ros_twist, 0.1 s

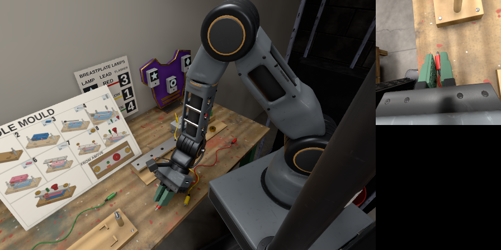R 220 331 59, -29 69 -67, 94 35 -5, 11. Base. Camera -119 401 618, 70 -34 -63, -45 -89 -2

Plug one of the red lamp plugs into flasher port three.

twist: {linear: {x: 0.168, y: -0.132, z: 0.135}, angular: {x: -0.63, y: -0.10, z: -0.18}}
gripper: {position: 0.000}
cmd_vel: {linear: {x: 0.000, y: 0.000}, angular: {z: 0.00}}
